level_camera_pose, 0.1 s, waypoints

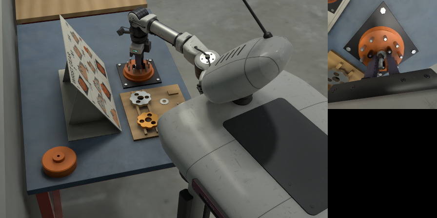R -80 1156 1506, 0 100 0, 25 0 97, 22. Base. Camera 1208, 1 68 73, 100 -2 0
R480789626500600500525500597022 B500500500

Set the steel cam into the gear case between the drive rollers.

R480789626500600500526500597030
